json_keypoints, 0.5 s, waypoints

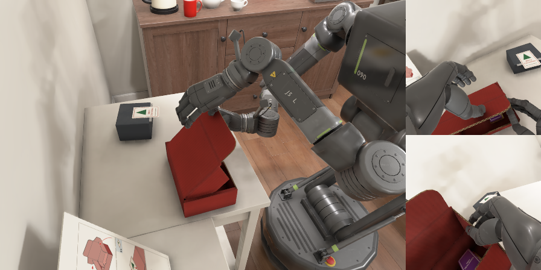R 575 -91 887, 92 36 -13, 38 -90 22, 0, tips 19 41 122, 21 55 124, 1 51 125, -12 47 119, -28 52 109. L 594 -25 1001, 9 -27 -96, -100 -2 -9, 56, tips 15 -11 125, 21 -82 126, 4 -82 125, -12 -84 121, -27 -85 109. Base. Camera 736 518 1444, -20 -71 -68, -96 27 0
{"right": {"points": [463.9, -134.4, 902.0, 571.1, -82.3, 884.6, 578.7, -100.3, 889.1], "thumb": [18.8, 41.4, 122.4], "index": [20.8, 55.0, 123.8], "middle": [1.2, 51.4, 125.0], "ring": [-12.0, 46.8, 119.0], "little": [-27.7, 52.0, 109.3]}, "left": {"points": [583.6, 7.6, 1116.4, 556.3, -26.1, 998.2, 632.0, -24.6, 1004.8], "thumb": [15.1, -11.3, 124.8], "index": [21.2, -82.1, 125.7], "middle": [4.0, -82.4, 125.5], "ring": [-12.2, -83.6, 121.3], "little": [-27.2, -85.3, 109.2]}, "base": [0.0, 0.0, 0.000]}

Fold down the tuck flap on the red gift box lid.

{"right": {"points": [464.7, -134.7, 900.7, 571.5, -82.0, 882.8, 579.2, -99.9, 887.2], "thumb": [10.5, 67.5, 108.4], "index": [19.7, 42.0, 117.9], "middle": [4.9, 39.7, 118.4], "ring": [-12.0, 46.9, 119.1]}, "left": {"points": [571.9, 5.2, 1105.2, 544.5, -26.1, 986.4, 620.3, -24.6, 992.9], "thumb": [15.1, -11.1, 124.8], "index": [21.1, -81.8, 125.8], "middle": [4.0, -82.6, 125.5], "ring": [-12.0, -83.9, 121.3]}}
